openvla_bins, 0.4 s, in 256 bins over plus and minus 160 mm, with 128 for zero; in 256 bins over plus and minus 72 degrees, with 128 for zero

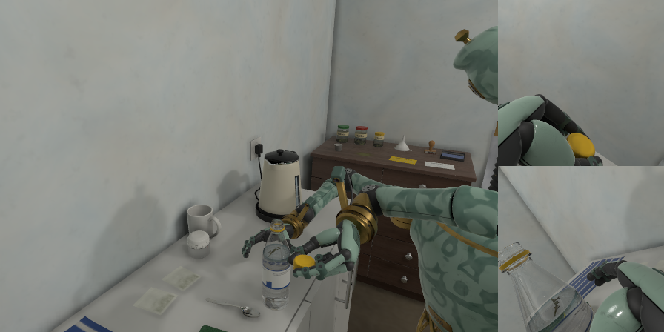R 57 201 710, 0 46 -89, -100 -3 -1, 81, tips 13 -18 99, 17 99 97, 4 103 96. L 70 144 451, -94 35 -5, -18 -33 93, 8, tips 13 -24 103, 13 -52 105, 6 -38 52. Camera 552, -1 -94 -34

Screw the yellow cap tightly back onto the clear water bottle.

128 141 104 128 128 128 255 128 131 130 128 120 132 128 117 132 128 128 128 128 128 128 0 128 128 128 128 128 128 128 128 128
